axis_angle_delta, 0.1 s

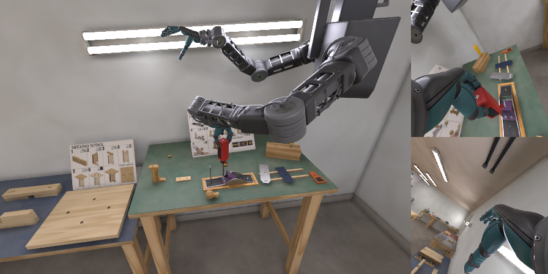R 720 127 648, 75 34 -57, 52 24 82, 96, tips 15 -12 123, 21 106 124, 4 106 125, -13 107 122. L 458 246 235, -2 0 -100, 62 78 -1, 36, tips 15 -21 124, 24 -72 125, 6 -72 125, -10 -42 56. Base. Camera 285 990 680, 29 -83 -47, -95 -30 -5

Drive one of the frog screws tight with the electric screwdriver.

right position: 0.0 0.0 0.0; thumb: 0.0 0.0 0.0; index: 0.0 0.0 0.0; middle: 0.0 0.0 0.0; ring: 0.0 0.0 0.0
left position: 0.0 -0.1 -0.1; rotation: 0.93 -0.38 -0.01 0.5; gripper: 2.1; thumb: 0.4 -3.9 -1.5; index: -0.2 2.2 -0.6; middle: -0.1 2.1 -0.8; ring: 0.0 0.0 0.1
